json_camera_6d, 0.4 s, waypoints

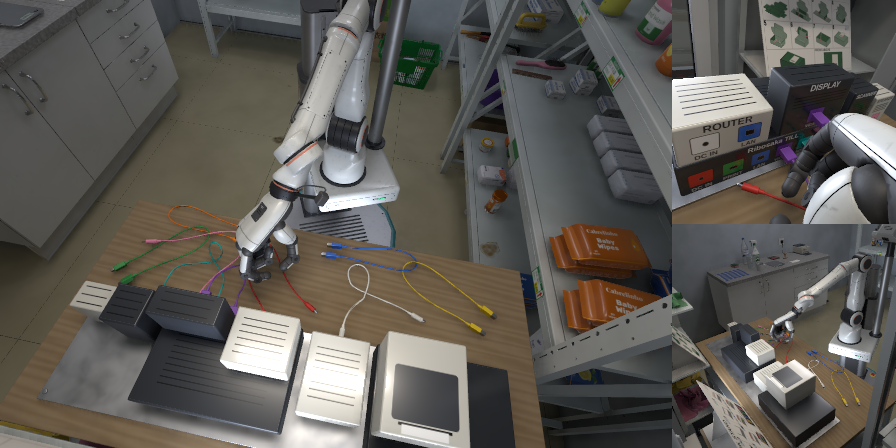R -142 119 786, 15 79 59, -86 41 -32, 9, tips 24 44 155, 25 88 156, 9 62 105, -14 57 94, -30 56 85. Base. Camera 810, 5 -57 -82
{"arm": {"position": [-0.142, 0.119, 0.786], "rotation": [0.493, 0.455, -0.742, -0.856, 0.405, -0.320], "gripper": 0.009, "thumb": [0.024, 0.044, 0.155], "index": [0.025, 0.088, 0.156], "middle": [0.009, 0.062, 0.105], "ring": [-0.014, 0.057, 0.094], "little": [-0.030, 0.056, 0.085]}, "base": [0.000, 0.000, 0.000]}

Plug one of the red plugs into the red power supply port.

{"arm": {"position": [-0.096, 0.148, 0.811], "rotation": [0.713, 0.296, -0.636, -0.656, 0.604, -0.454], "gripper": 0.009, "thumb": [0.024, 0.044, 0.155], "index": [0.025, 0.089, 0.156], "middle": [0.009, 0.062, 0.106], "ring": [-0.014, 0.057, 0.093], "little": [-0.030, 0.056, 0.085]}, "base": [0.000, 0.000, 0.000]}
